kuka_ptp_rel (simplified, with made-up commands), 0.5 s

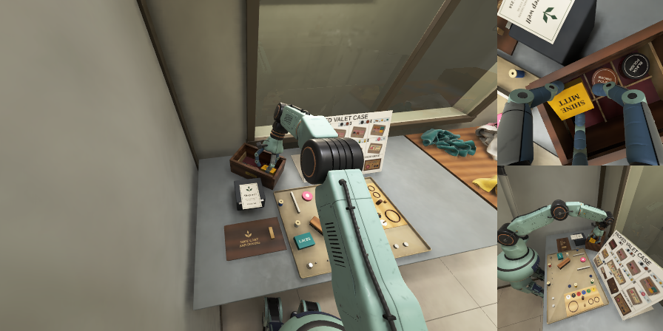R joints -10 56 47 16 88 -4, 564 183 80, -35 24 -91, 93 23 -29, 54, tips 0 -37 147, 25 15 145, -34 19 147. Torso joints 268. Base. Camera 51 217 665, 66 6 -75, 9 -100 0

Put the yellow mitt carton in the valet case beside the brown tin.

PTP_REL {A1 -0.01, A2 2.21, A3 0.58, A4 0.06, A5 -2.69, A6 -0.76}
GRIP(37.8)
SET_index({index_x -1.2, index_y -1.2, index_z 0.1})
SET_middle({middle_x 1.5, middle_y 0.2, middle_z 0.0})
